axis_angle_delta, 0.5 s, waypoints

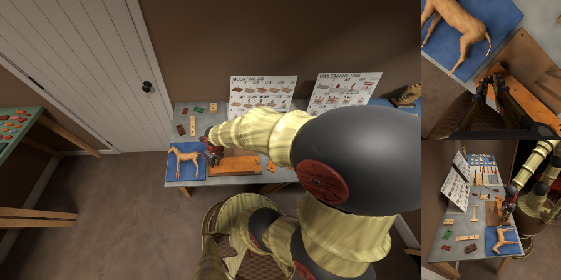R 337 175 70, 0 0 -100, 73 -69 -1, 12. Base. Head 0 58. Camera 43 193 801, 52 0 -85, 0 -100 0

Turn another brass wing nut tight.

position: 0.1 0.0 0.1; rotation: 0.00 0.01 1.00 25.0; gripper: 4.6
base: 0.0 0.0 0.0
